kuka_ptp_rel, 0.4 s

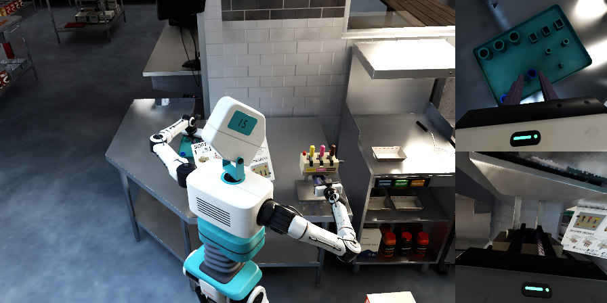R joints 41 47 -52 93 -72 15 130, 635 -115 102, 68 71 -18, -73 69 0, 30. L joints 91 74 -97 64 91 -61 5, 550 629 61, 39 10 -91, 25 -97 0, 40. Torso joints 382. Base. Camera -925 -775 1397, 64 52 -56, 61 -79 -4

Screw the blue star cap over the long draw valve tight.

R: PTP_REL {A1 -2.62, A2 -3.48, A3 7.90, A4 -5.18, A5 8.23, A6 11.39, A7 -12.80}
R: GRIP(40.1)
